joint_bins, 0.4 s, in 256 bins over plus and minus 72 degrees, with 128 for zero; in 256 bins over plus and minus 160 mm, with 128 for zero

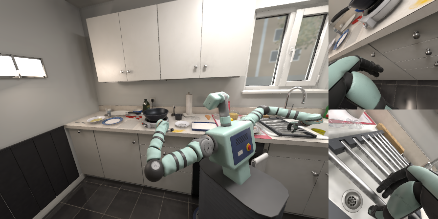R joints -16 107 -140 84 -14 -140 -64, -90 -699 24, 12 -10 -99, 71 -68 16, 25, tips 13 21 104, 18 58 105, 4 58 105. L joints -11 86 51 137 111 -97 72, 396 360 41, 0 0 -100, -100 0 0, 81, tips 13 10 103, 18 -89 104, 3 -89 105. Torso joints 139. Base. Camera -301 699 527, 83 -48 -28, -51 -86 -5

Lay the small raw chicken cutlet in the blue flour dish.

124 128 128 127 134 121 135 81 128 128 128 128 128 128 128 128 128 128 128 128 128 128 128 128 255 128 128 128 128 128 128 128 128 128 128 128 128 128
